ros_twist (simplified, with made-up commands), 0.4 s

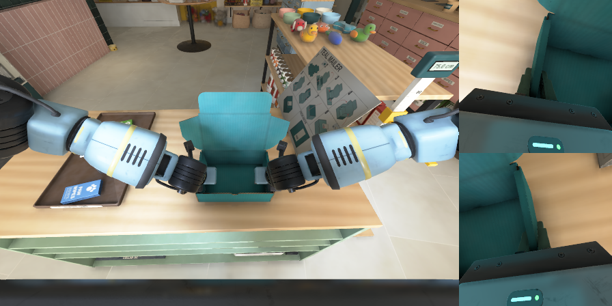R 512 -131 22, 47 0 -88, 0 -100 0, 9. L 513 95 26, 50 0 -87, 0 -100 0, 18. Base. Head 0 50. Camera 195 0 539, 64 0 -77, 0 -100 0

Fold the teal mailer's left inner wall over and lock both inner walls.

right_twist: {linear: {x: 0.000, y: 0.000, z: 0.000}, angular: {x: 0.00, y: 0.00, z: 0.00}}
right_gripper: {position: 0.008}
left_twist: {linear: {x: 0.000, y: 0.009, z: -0.008}, angular: {x: 0.01, y: 0.01, z: 0.00}}
left_gripper: {position: 0.006}
cmd_vel: {linear: {x: 0.000, y: 0.000}, angular: {z: 0.000}}
head: {pan: 0.00, tilt: 0.00}
